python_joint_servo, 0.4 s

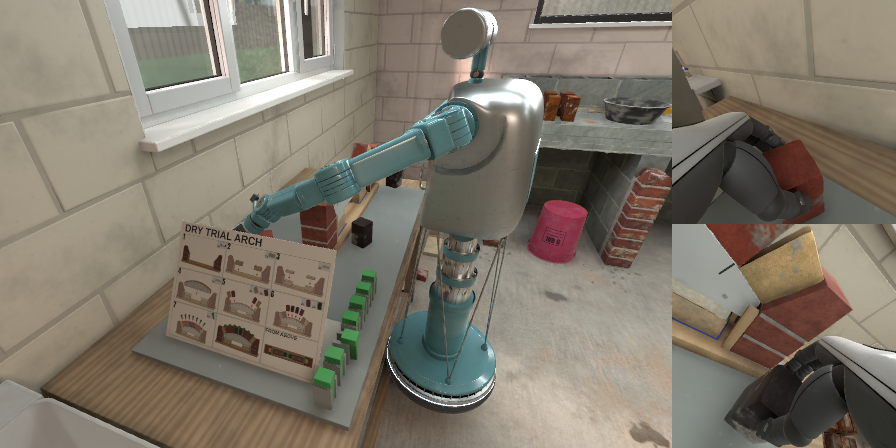R joints 83 71 -114 131 22 -64 94, 396 -301 129, 0 0 -100, 99 -17 0, 50, tips 14 13 124, 21 78 125, 4 78 126. L joints 69 51 -95 59 34 -40 127, 620 510 88, 46 -16 -87, -33 -94 0, 50, tips 16 -15 124, 21 -79 125, 4 -80 125. Torso joints 362. Base. Camera -152 1098 709, 46 -73 -50, -85 -52 -2
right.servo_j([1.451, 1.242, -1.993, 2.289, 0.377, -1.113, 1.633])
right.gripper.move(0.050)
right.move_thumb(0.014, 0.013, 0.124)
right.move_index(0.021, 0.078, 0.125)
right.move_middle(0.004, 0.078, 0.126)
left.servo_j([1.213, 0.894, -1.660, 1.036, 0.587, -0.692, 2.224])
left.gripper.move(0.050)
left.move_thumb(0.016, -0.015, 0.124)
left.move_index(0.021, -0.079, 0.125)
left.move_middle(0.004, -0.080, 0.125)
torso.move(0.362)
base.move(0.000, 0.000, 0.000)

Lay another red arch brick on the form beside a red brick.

right.servo_j([1.455, 1.245, -1.991, 2.294, 0.380, -1.116, 1.630])
right.gripper.move(0.035)
right.move_thumb(0.016, 0.043, 0.117)
right.move_index(0.021, 0.060, 0.121)
right.move_middle(0.004, 0.067, 0.123)
left.servo_j([1.226, 0.908, -1.656, 1.059, 0.594, -0.708, 2.212])
left.gripper.move(0.035)
left.move_thumb(0.018, -0.049, 0.115)
left.move_index(0.021, -0.056, 0.120)
left.move_middle(0.005, -0.067, 0.122)
